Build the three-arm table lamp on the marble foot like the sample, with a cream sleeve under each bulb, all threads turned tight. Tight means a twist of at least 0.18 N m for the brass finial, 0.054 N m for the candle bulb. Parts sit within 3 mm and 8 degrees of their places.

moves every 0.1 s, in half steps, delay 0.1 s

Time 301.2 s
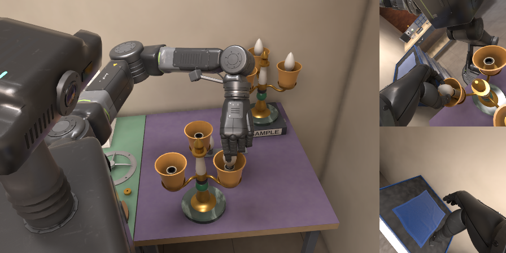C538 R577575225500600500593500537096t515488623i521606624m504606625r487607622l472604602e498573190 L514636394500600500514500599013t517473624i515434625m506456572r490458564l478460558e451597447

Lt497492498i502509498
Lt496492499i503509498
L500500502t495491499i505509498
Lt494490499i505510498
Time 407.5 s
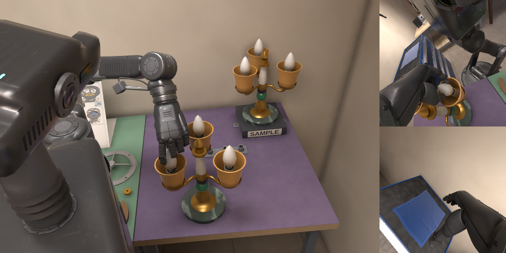C538 R577575225500600500593499537096t515488623i521606624m504606625r487607622l472604602e498573191 L476637395500600501481499598004t502465624i530438625m506455569r490458562l479459555e403599444

Lt495503500i504498500
Lt497505500i502496500
L502502502t504508500i496493500
Lt513509500i488491500
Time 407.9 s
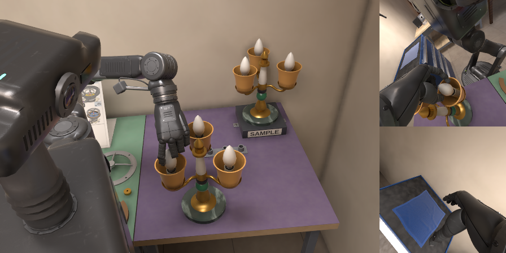C538 R577575225500600500593499537096t515488623i521606624m504606625r487607622l472604602e498573191 L476637395500600501481499598010t499470624i532434625m506455569r490458562l479459555e403599444

Lt518508500i483493500
Lt515503500i487498500
Lt508497499i493504499
Lt503491499i499509499
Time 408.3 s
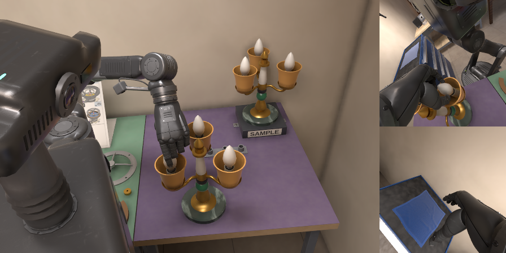C538 R577575225500600500593499537096t515488623i521606624m504606625r487607622l472604602e498573191 L476637395500600501481499598018t517475624i515429625m506455569r490458562l479459555e403599444

Lt501489498i501511498
Lt498492499
Lt497493498i502509498
Lt495492498i503509498
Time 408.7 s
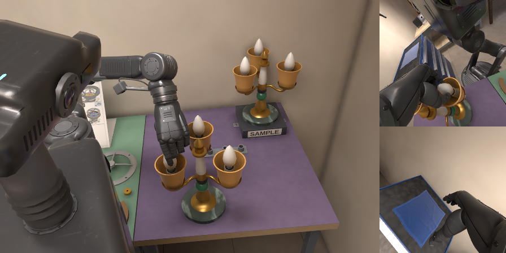C538 R577575225500600500593499537096t515488623i521606624m504606625r487607622l472604602e498573191 L476637395500600501481499598013t517472624i515432625m506455569r490458562l479459555e403599444

Lt494491498i505510498
Lt494490499i506511498
Lt494489499i506512498
Lt496488499i505512498
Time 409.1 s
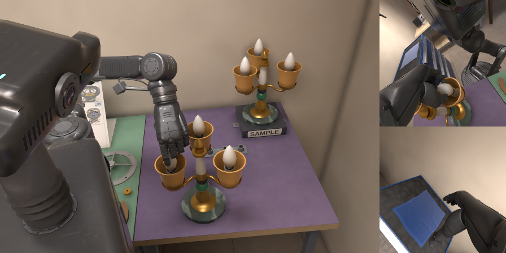C538 R577575225500600500593499537096t515488623i521606624m504606625r487607622l472604602e498573191 L476637395500600501481499598010t508470624i524434625m506455569r490458562l479459555e403599444

Lt497488499i503512498
Lt500488499i501511498
Lt496499500i503501500
Lt495502500i504498500
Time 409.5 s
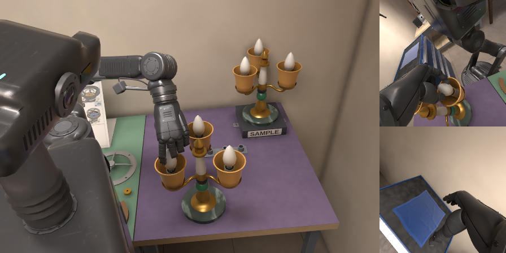C538 R577575225500600500593499537096t515488623i521606624m504606625r487607622l472604602e498573191 L476637395500600501481499598003t500466624i531439625m506455569r490458562l479459555e403599444

Lt496503500i503497500
Lt502506500i499494500
Lt510508500i491492500
Lt517509500i484492500
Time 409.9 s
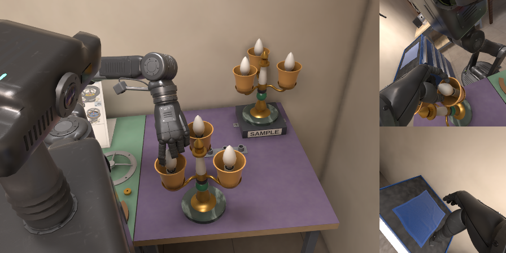C538 R577575225500600500593499537096t515488623i521606624m504606625r487607622l472604602e498573191 L476637395500600501481499598013t501471625i530433625m506455569r490458562l479459555e403599444

Lt517506500i484495500
Lt511500499i491501499
Lt504493499i497507499
Lt501489498i501511498
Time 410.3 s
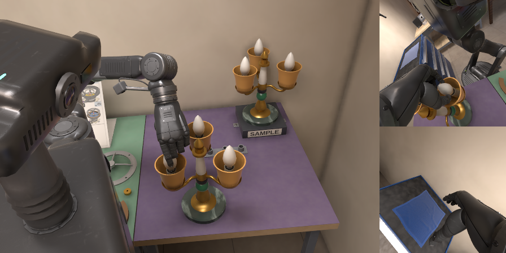C538 R577575225500600500593499537096t515488623i521606624m504606625r487607622l472604602e498573191 L476637395500600501481499598017t518474624i515430625m506455569r490458562l479459555e403599444

Lt498490498i501511498
hold
Lt496492498i503510498
Lt495492498i505510498
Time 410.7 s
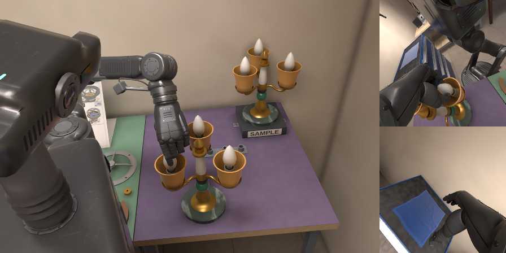C538 R577575225500600500593499537096t515488623i521606624m504606625r487607622l472604602e498573191 L476637395500600501481499598013t516472624i515432625m506455569r490458562l479459555e403599444

Lt494491499i506510498
Lt494490499i506511498
Lt495488499i505512498
Lt496488499i504512498
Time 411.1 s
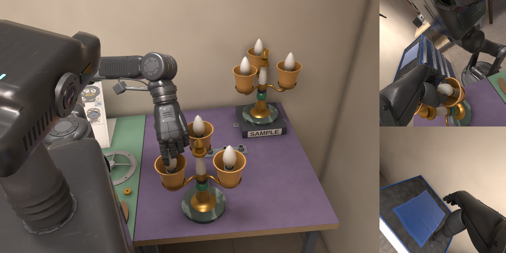C538 R577575225500600500593499537096t515488623i521606624m504606625r487607622l472604602e498573191 L476637395500600501481499598010t507470625i525435625m506455569r490458562l479459555e403599444

Lt498488498i502512497
Lt494497499i503503499
Lt493500499i504499500
Lt492501499i504497500
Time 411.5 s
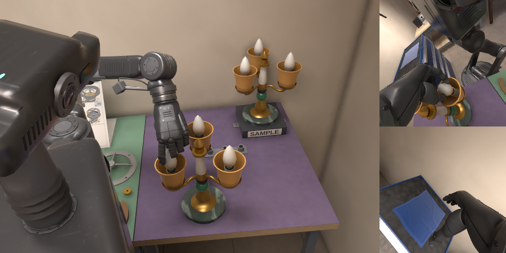C538 R577575225500600500593499537096t515488623i521606624m504606625r487607622l472604602e498573191 L476637395500600501480499598006t500467624i531438625m506455569r490458562l479459555e403599444

Lt498503500i501496500
L502500500t506507500i494493500
Lt514509500i486492500
Lt518507500i483494500
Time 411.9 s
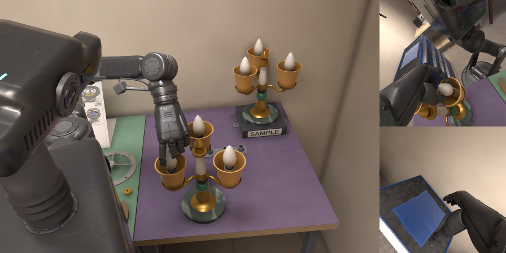C538 R577575225500600500593499537096t515488623i521606624m504606625r487607622l472604602e498573191 L476637395500600501481499598016t504473624i526431625m506455569r490458562l479459555e403599444

Lt514502500i488499500
Lt507496499i495505499
Lt502491499i500510499
Lt500489498i501511498
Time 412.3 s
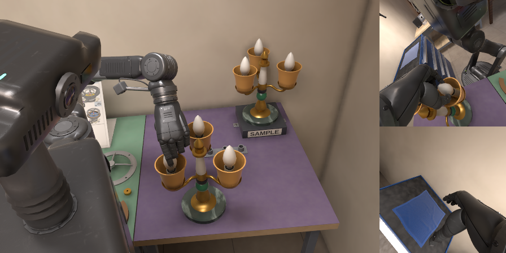C538 R577575225500600500593499537096t515488623i521606624m504606625r487607622l472604602e498573191 L476637395500600501481499598015t518473624i515432625m506455569r490458562l479459555e403599444

Lt498492499
Lt497492498i502509498
Lt496492498i504509498
Lt494491498i505509498
Lt493490499i506510498
Lt493489499i506511498
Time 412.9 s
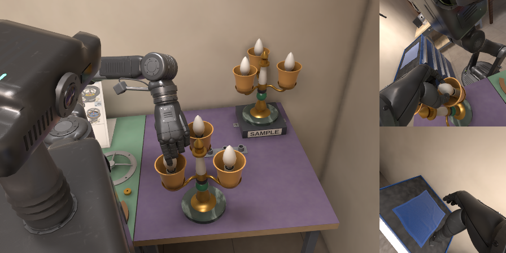C538 R577575225500600500593499537096t515488623i521606624m504606625r487607622l472604602e498573191 L476637395500600501480499598012t512471624i519433625m506455569r490458562l479459555e403599444

Lt495488499i506512498
Lt496488499i504513498
Lt498488498
Lt500493499i500508498
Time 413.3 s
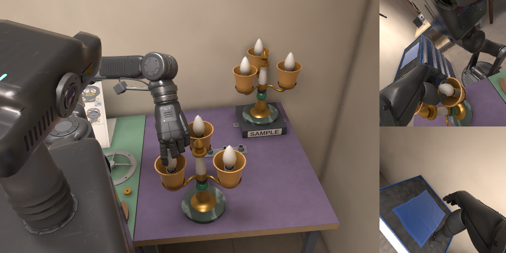C538 R577575225500600500593499537096t515488623i521606624m504606625r487607622l472604602e498573191 L476637395500600501480499598006t504468625i529438625m506455569r490458562l479459555e403599444

Lt497498499i502501499
Lt494502500i504497500
Lt496503499i503495500
Lt503507499i497492500
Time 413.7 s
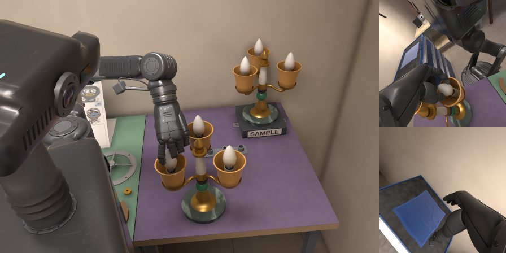C538 R577575225500600500593499537096t515488623i521606624m504606625r487607622l472604602e498573191 L476637395500600501481499598007t498468625i533438625m506455569r490458562l479459555e403599444

Lt511508499i489491500
Lt516508500i485493500
Lt499499500i501501500
Lt500500501i499501500m500501502r500500501l500500501
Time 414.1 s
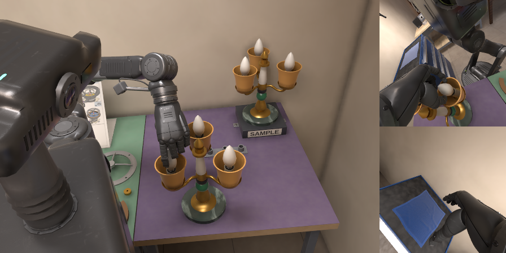C538 R577575225500600500593499537096t515488623i521606624m504606625r487607622l472604602e498573191 L476637395500600501481499598019t511476624i521428625m506455569r490458562l479459555e403599444

L502500502t505503500i494500500m500501505r500500502l500500502
hold
Lt506491499i494499500r500501503l500501503
L500498502498498500500t502494500i498505500
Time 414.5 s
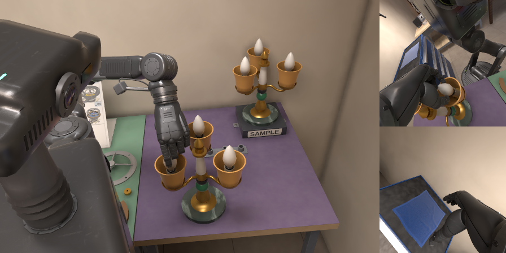C538 R577575225500600500593499537096t515488623i521606624m504606625r487607622l472604602e498573191 L476637395500600501481499598020t514477625i517429625m506456574r490458564l478460557e403599444

Lt500495500i499510500r500501502
Lt500499499i499506500
Lt501493498i500502499
Lt502488497i501506498m500500497r500500497l501500498
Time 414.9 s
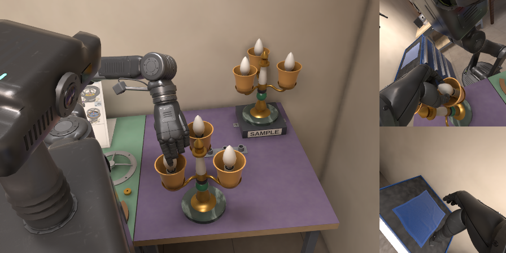C538 R577575225500600500593499537096t515488623i521606624m504606625r487607622l472604602e498573191 L476637395500600500480500598014t514473625i515432626m506456574r490460566l478461559e403599444

Lt502485496i502509497
Lm500500497r500500497l501500497
Li501511497m500500497r500500497
Lm500500497r500500497l501500498
